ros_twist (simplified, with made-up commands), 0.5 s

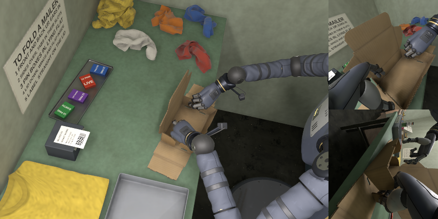R 554 -104 33, 71 -2 -70, 4 100 1, 0, tips 12 39 123, 23 50 125, 4 51 124, -10 43 56, -22 41 51. L 519 100 94, -1 -28 -96, -85 51 -14, 73, tips 15 -3 124, 24 -91 126, 6 -91 126, -10 -40 66, -21 -39 60. Base. Camera 397 848 1246, 17 -58 -80, -92 -38 7

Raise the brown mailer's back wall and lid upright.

right_twist: {linear: {x: 0.000, y: 0.000, z: 0.000}, angular: {x: 0.00, y: 0.00, z: 0.00}}
right_gripper: {position: 0.000}
right_thumb: {thumb_x: 0.002, thumb_y: 0.000, thumb_z: 0.000}
right_index: {index_x: 0.000, index_y: 0.000, index_z: 0.000}
right_middle: {middle_x: 0.000, middle_y: 0.000, middle_z: 0.000}
right_ring: {ring_x: 0.000, ring_y: 0.000, ring_z: 0.000}
right_little: {little_x: 0.000, little_y: 0.000, little_z: 0.000}
left_twist: {linear: {x: -0.019, y: 0.028, z: 0.000}, angular: {x: -0.37, y: 0.12, z: 0.53}}
left_gripper: {position: 0.086}
left_thumb: {thumb_x: 0.000, thumb_y: 0.011, thumb_z: 0.000}
left_index: {index_x: 0.000, index_y: -0.011, index_z: 0.000}
left_middle: {middle_x: 0.000, middle_y: -0.011, middle_z: 0.000}
left_ring: {ring_x: 0.000, ring_y: 0.000, ring_z: 0.000}
left_little: {little_x: 0.000, little_y: 0.000, little_z: 0.000}
cmd_vel: {linear: {x: 0.000, y: 0.000}, angular: {z: 0.000}}
